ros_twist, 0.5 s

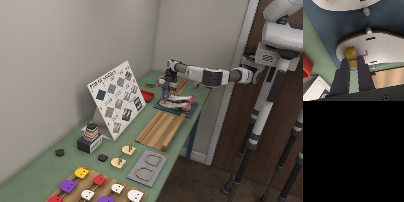R 691 156 43, 2 34 -94, -100 0 -2, 14. Base. Camera 308 1489 761, 29 -83 -47, -92 -38 11

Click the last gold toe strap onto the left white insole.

twist: {linear: {x: 0.000, y: 0.000, z: -0.006}, angular: {x: 0.03, y: 0.01, z: 0.00}}
gripper: {position: 0.024}
cmd_vel: {linear: {x: 0.000, y: 0.000}, angular: {z: 0.000}}
